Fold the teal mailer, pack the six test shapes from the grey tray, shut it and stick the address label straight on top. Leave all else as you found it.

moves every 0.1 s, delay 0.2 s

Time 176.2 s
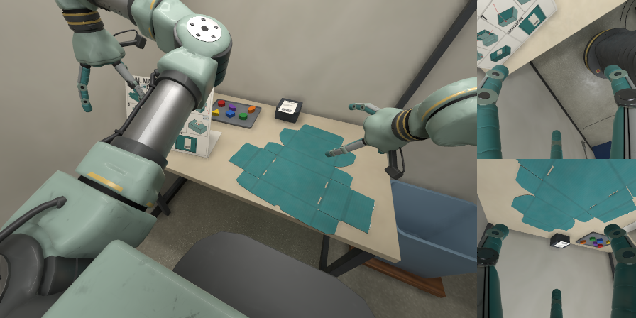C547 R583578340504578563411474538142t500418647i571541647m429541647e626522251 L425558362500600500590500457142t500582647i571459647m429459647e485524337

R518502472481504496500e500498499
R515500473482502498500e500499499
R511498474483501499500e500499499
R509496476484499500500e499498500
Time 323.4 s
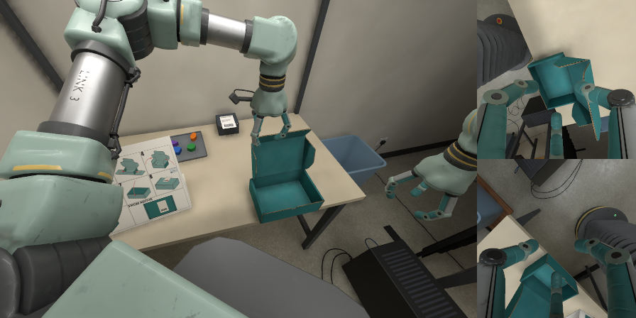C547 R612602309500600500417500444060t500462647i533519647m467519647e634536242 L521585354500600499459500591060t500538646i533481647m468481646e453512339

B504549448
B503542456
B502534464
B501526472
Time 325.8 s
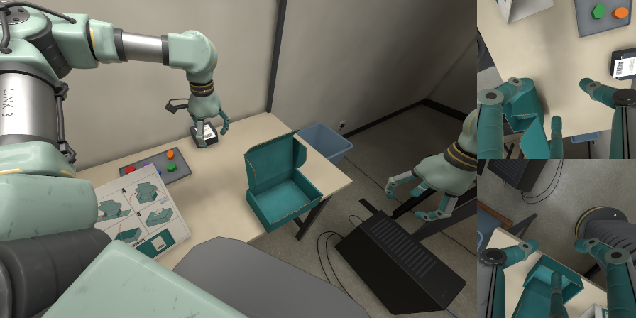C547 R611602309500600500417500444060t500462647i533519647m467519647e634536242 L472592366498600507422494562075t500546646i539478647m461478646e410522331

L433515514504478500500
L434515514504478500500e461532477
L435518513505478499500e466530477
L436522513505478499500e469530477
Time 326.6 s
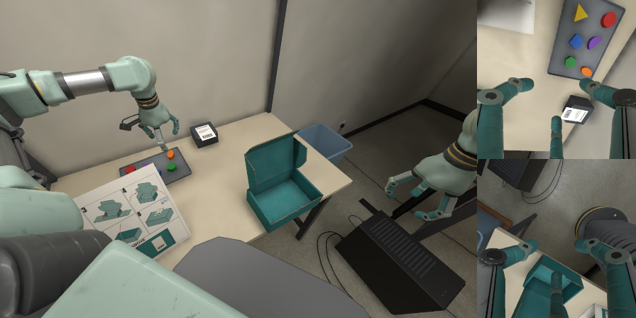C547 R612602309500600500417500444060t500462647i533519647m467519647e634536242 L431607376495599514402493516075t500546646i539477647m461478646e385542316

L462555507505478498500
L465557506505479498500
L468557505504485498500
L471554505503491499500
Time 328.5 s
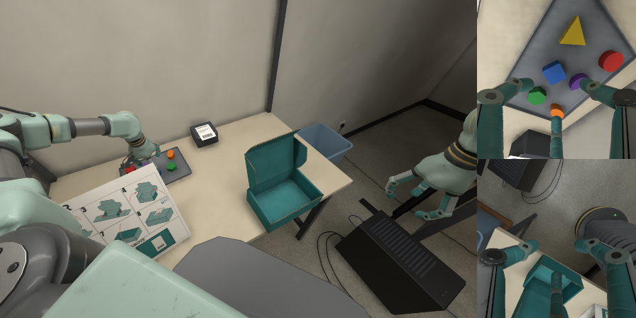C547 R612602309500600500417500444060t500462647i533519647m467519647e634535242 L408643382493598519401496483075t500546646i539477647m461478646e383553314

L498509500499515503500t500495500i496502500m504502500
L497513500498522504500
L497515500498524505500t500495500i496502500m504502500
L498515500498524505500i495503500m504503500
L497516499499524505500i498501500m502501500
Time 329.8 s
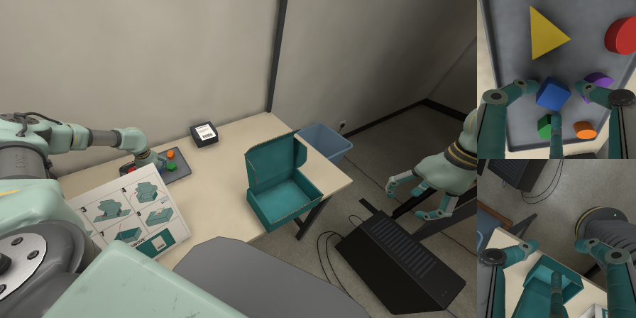C547 R612602309500600500417500444060t500462647i533519647m467519647e634535242 L406661382493598519407487534061t500539646i532482645m466480646e388559320

hold
Lt500496500i497501501m504502500
Lt500496500i498501501m503502500
Lt500496500i498501501m503502500
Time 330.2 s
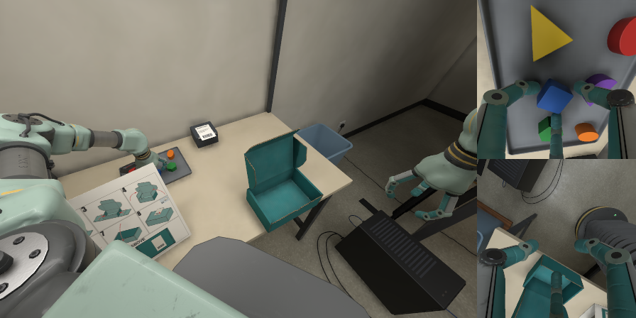C547 R612602309500600500417500444060t500462647i533519647m467519647e634535243 L406661383493598519407487534054t500536646i529483645m469482646e388559321

Lt500496500i498501501m503502500
Lt500496500i498501501m503502500
Lt500496500i498501501m503502500
Lt500500501i501500501m501501500
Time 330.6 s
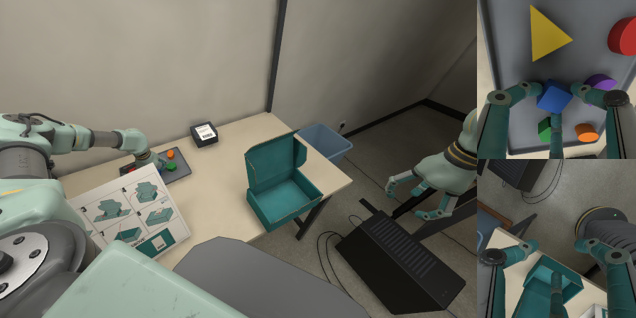C547 R612602309500600500417500444060t500462647i533519647m467519647e634535243 L406661382493598519407487534047t500531646i527484645m472484646e388559321

Lt500496499i495503499m507504498
Lt500490496i489507496m513508495
Lt500487495i485509494m516509493
Li486508495
Lm515509494
Li487507495
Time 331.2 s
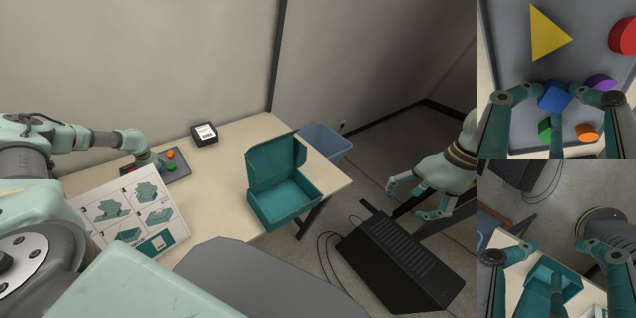C547 R612602309500600500417500444060t500462647i533519647m467519647e634535242 L406661382493598519407487534042t500529646i525486645m475485646e389559320

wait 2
L501477498
L503455497
L507435496
L511429493500501500500
L515428491500502500500
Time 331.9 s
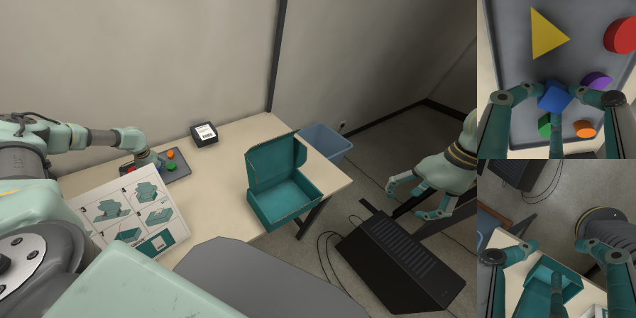C547 R612602309500600500417500444060t500462647i533519647m467519647e634535242 L406654382493598519407486534042t500529646i525486645m475485646e385555316

L517429490
L520431490500502500500i486506495m514510494
L522432488500502500500
L527435486500502500500
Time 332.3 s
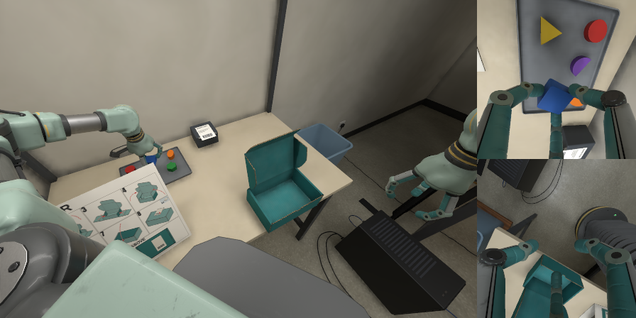C547 R612601309500600500417500444060t500462647i533519647m467519647e634535242 L411631380493598520407486535042t500529646i525486645m475485646e379551310

L533439482500502500500e503487503
L541446479499502500500e507485508
L548454475499503500500e511483514
L555469472
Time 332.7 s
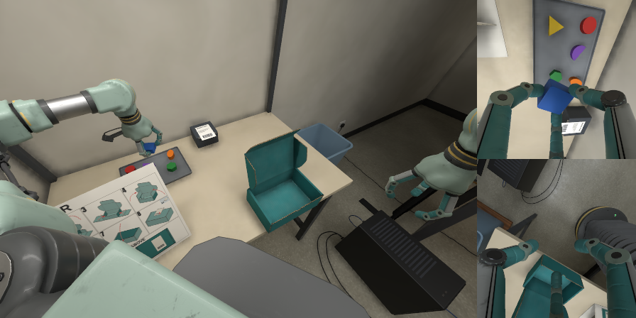C547 R612602309500600500417500444060t500462647i533519647m467519647e634535242 L420611375494598520408486537042t500529646i524486645m474485646e379548309

L560482469499502500500
L562492467500502500500
L562497465500502500500
L562500463500502500500
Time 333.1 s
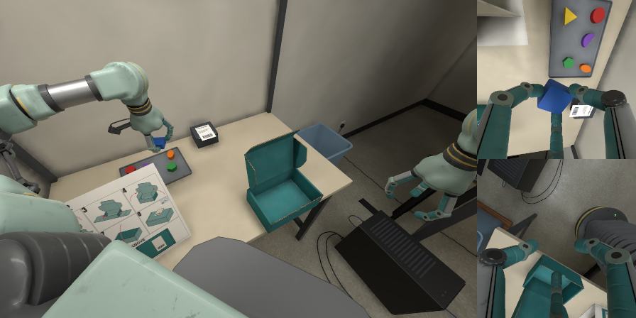C547 R612602309500600500417500444060t500462647i533519647m467519647e634536243 L437602367494598520409487540042t500529646i524486645m474485646e384544315

L561503462499502500500e538481534
L561506462499502500500e544481536
L560508463500503499500e548481535
L560510463e555485536
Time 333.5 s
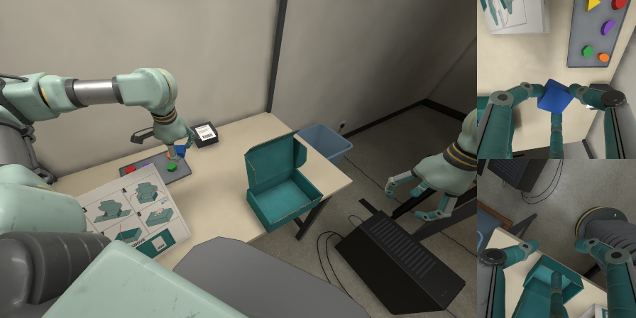C547 R612602309500600500417500444060t500462647i533519647m467519647e634536242 L457602355494598520410486542042t500529646i524486645m474485646e395538325

L560511463500503499500
L560511463
L560512463499502500500
L560512463499502500500
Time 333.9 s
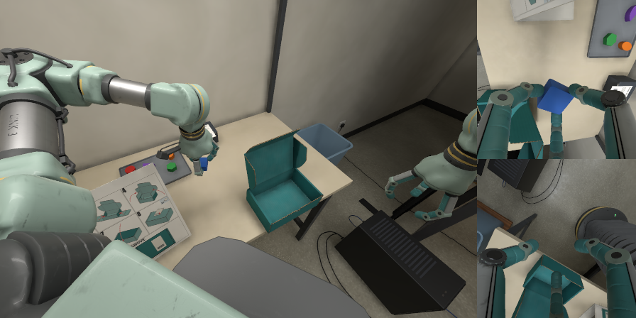C547 R612602309500600500417500444060t500462647i533519647m467519647e634535242 L476606343495598521411486544042t500529646i524486645m474485646e413533336

L560512463
L560512463500503499500
L559513464
L557518465500503499500
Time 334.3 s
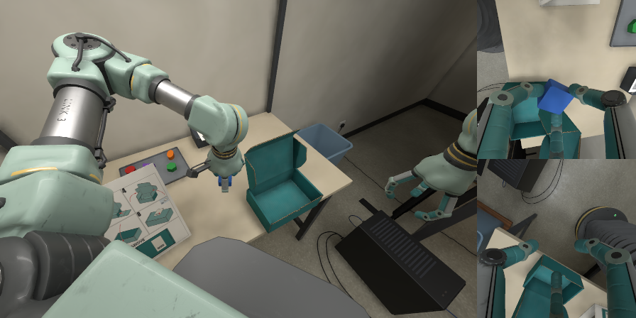C547 R611602309500600500417500444060t500462647i533519647m467519647e634535242 L496610331495598520412486546042t500529646i524486645m474485646e440530344

L553525468
L544539476500502499500e562536500
L536548489500502499500e543549501
L533545510500502499500
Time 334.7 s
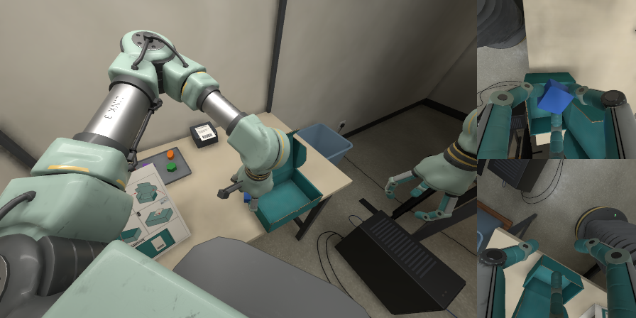C547 R611602309500600500417500444060t500462647i533519647m467519647e634535242 L514617320496598520414486548042t500529646i524486645m474485646e466534345

L534535531500503499500
L534524547
L529521552500502500500
L519532543500502500500
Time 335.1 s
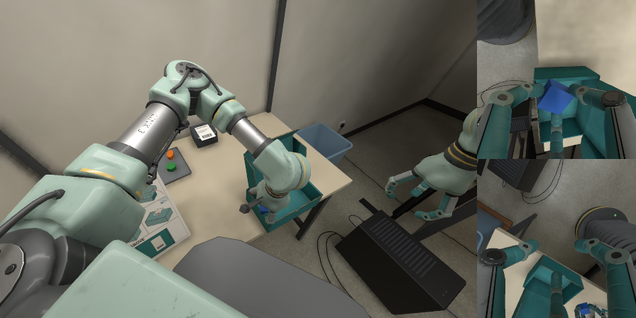C547 R611602309500600500417500444060t500462647i533519647m467519647e634535242 L526631324496598520415486551042t500529646i524486645m474485646e472548345

L509547529
L502559514
L499560505
L498550500
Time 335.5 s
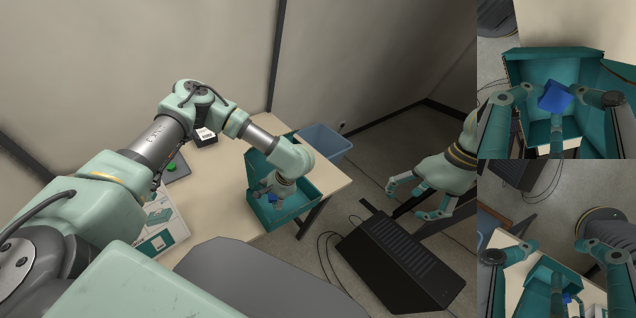C547 R611602309500600500417500444060t500462647i533519647m467519647e634535242 L533642337496598520416486552042t500529646i524486645m474485646e473560344

L498538499
L499525499
L499516499
L499508499
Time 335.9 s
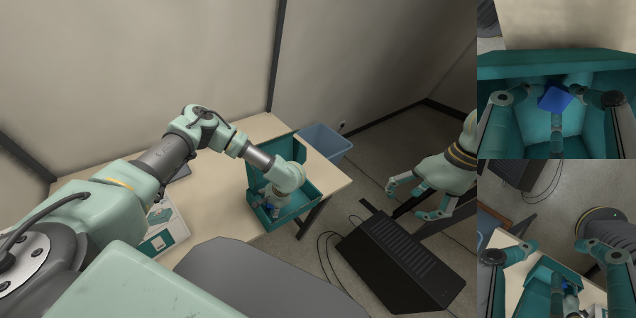C547 R611602309500600500417500444060t500462647i533519647m467519647e634535242 L533659338496598520416486552042t500529646i524486645m474485646e474571342

hold
hold
Lt500491497i490505497m511507496
Lt500497499i497502499m504502499
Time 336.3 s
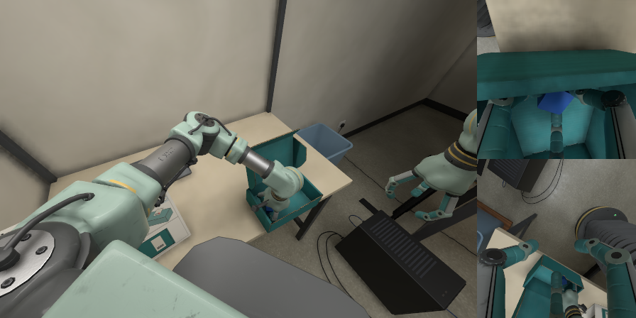C547 R611602309500600500417500444060t500462647i533519647m467519647e634535242 L533662338497598520416486552042t500529646i524486645m474485646e474573342

Lt500501500i501500500m499500500
Lt500502500i502499500m499499500
Lt500503500i503498500m498499500
Lt500503500i504497501m498498500
Li505497501
Li505497501m499499500
Lt500501500i506497502
Li506497502
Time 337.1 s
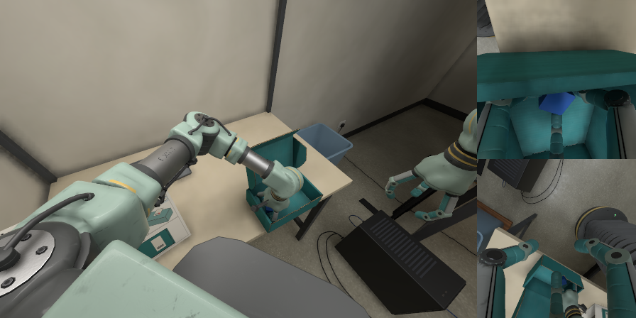C547 R611602309500600500417500444060t500462647i533519647m467519647e634535242 L533662338497598520416486552050t500534646i526485644m470483646e474573342

L499496499i506497502
L498478499i507496502
L498456499
L499437498t500501500i502499500
L498432493500498499500i499501500m499500500
L492441478500492498500t500501500m499499500
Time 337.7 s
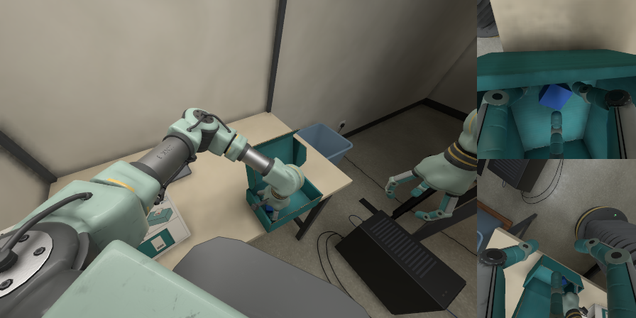C547 R611602309500600500417500444060t500462647i533519647m467519647e634535242 L533654338497598520416486552055t500534646i532481646m470483646e473565344

L484454463501485497500t500505500i503499500m495497500
L472467450500479497500t500509500i507496500m492495500
L465473448501476497500
L465465459500475496500t500505500e494464499
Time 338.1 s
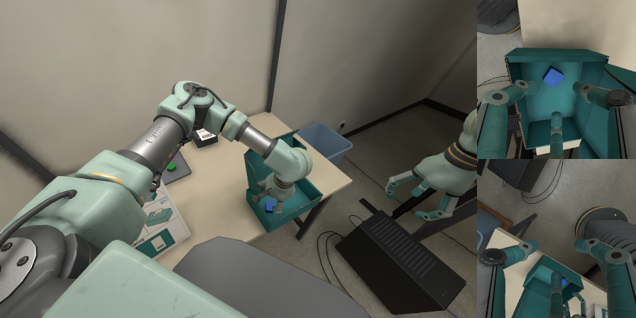C547 R611602309500600500417500444060t500462647i533519647m467519647e634535242 L530636330498598521411488544060t500538646i532481646m467481646e473550345

L468453475500475496500e486456498
L466447496500475496500e468452499
L459450512500475496500e450457499
L450461524500475496500
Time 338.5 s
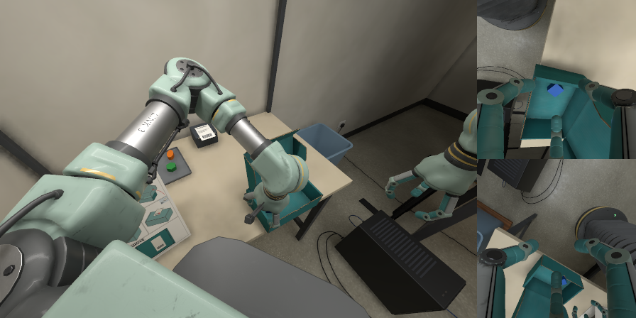C547 R611602309500600500417500444060t500462647i533519647m467519647e634535242 L519624318496598520402493518072t500544646i538478646m462478646e469536345

L443471530501476496500
L439480533501476497500
L438483534501476497500
L438485534501475497500
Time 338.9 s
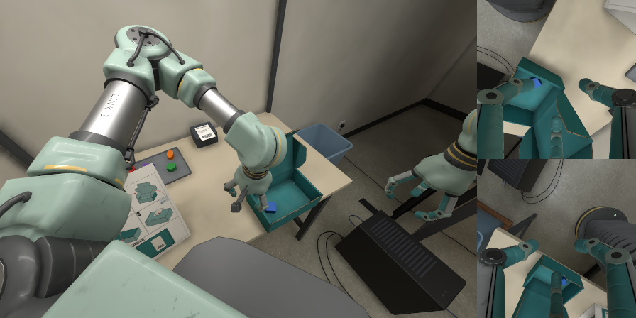C547 R611602309500600500417500444060t500462647i533519647m467519647e634535242 L504612326496598520401497490072t500544646i538478646m462478646e446527344

L438485534501475496500
L438485534502476496500
L438485534502476496500
L438485534502476497500
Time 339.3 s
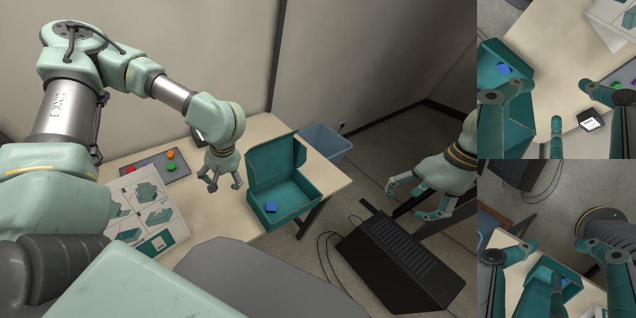C547 R611602309500600500417500444060t500462647i533519647m467519647e634535242 L484607338494598519407502463072t500544646i538478646m462478646e419527337

L438486534501475497500
L438488534501476497500
L438491534502476497500
L437494534502476497500
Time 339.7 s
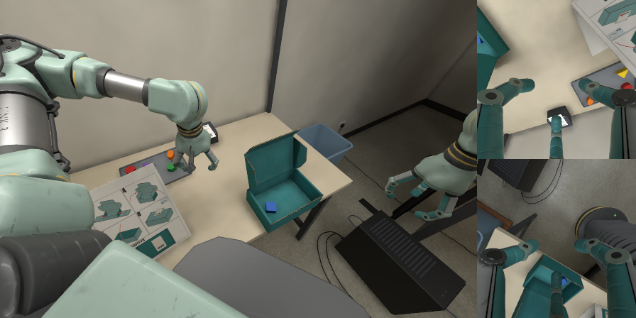C547 R612602309500600500417500444060t500462647i533519647m467519647e634535242 L465603349494598519421506440072t500544646i538478646m462478646e398531326

L436497533502475497500
L435499530502475497500
L434500527502475497500
L434503525502476497500
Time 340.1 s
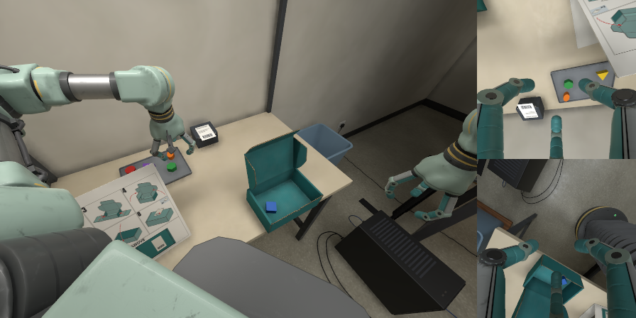C547 R612602309500600500417500444060t500462647i533519647m467519647e634535242 L444601361493598518440510420072t500544646i538478646m462478646e385538316

L434508523502476497500
L438519521503476497500
L441530519503475497500
L445539517503475497500
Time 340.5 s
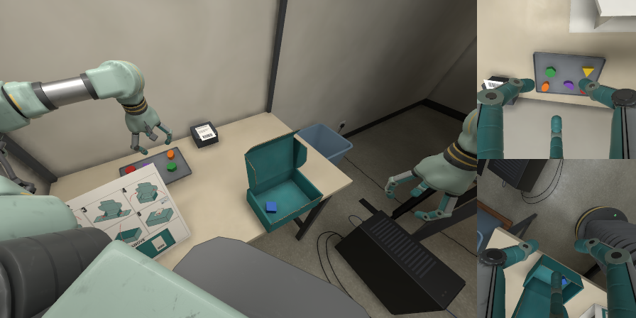C547 R612602309500600500417500444060t500462647i533519647m467519647e634536242 L423603370492598517465514407072t500544646i538478646m462478646e378546308

L447543516503476497500
L449545516503476497500
L449545516503477497500
L449545516502481498500
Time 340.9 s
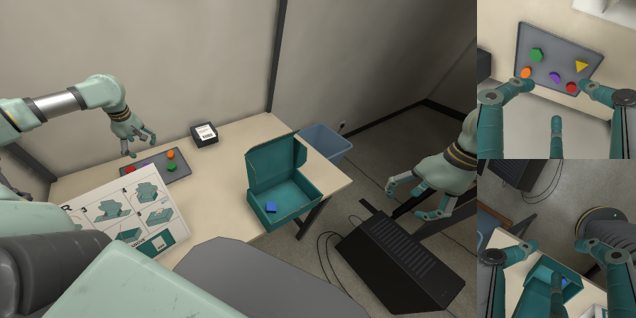C547 R612602309500600500417500444060t500462647i533519647m467519647e634536242 L405616377491598517492517402072t500544646i538478646m462478646e376550305

L449544517502486499500
Re499501503 L451543516502492500500e512507517
L454540515
L462533512
